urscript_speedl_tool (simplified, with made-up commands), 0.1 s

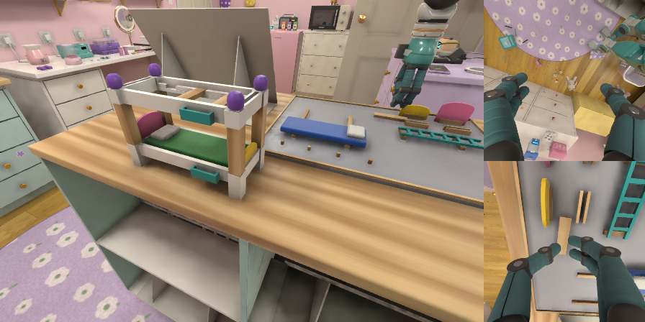R 421 194 562, 0 100 1, -30 1 -95, 11, tips 0 -14 144, 12 13 146, -12 15 146. L -409 -41 -232, 0 100 0, 100 0 -7, 112, tips 0 66 145, 12 -64 147, -12 -64 147. Base. Head -46 35. Camera 1056, 0 57 82, 100 0 0

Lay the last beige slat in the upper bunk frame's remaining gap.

right: speedl(in_tool([-0.001, 0.002, 0.023, 0.02, 0.04, 0.44]), a=5)
right: rq_move(240)
right: set_thumb([0.000, 0.037, -0.010])
right: set_index([0.000, -0.026, -0.009])
right: set_middle([0.000, -0.021, -0.002])
left: speedl(in_tool([0.000, 0.000, 0.000, 0.00, 0.00, 0.00]), a=5)
left: rq_move(27)
left: set_thumb([0.000, 0.000, 0.000])
left: set_index([0.000, 0.000, 0.000])
left: set_middle([0.000, 0.000, 0.000])
set_base([0.000, 0.000, 0.00])
set_head([0.00, 0.00])
